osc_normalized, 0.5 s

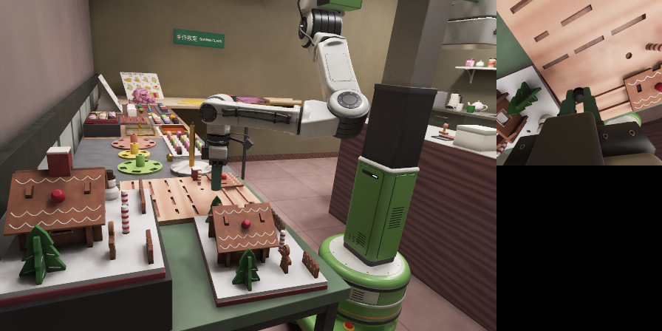R 673 77 65, 0 0 -100, -26 -97 0, 18. Base. Camera 927 888 404, -38 -87 -31, -92 38 7

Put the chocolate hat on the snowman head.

[-0.273, 0.592, 0.209, 0.000, 0.000, 0.000, 0.67, 0.000, 0.000, 0.000]
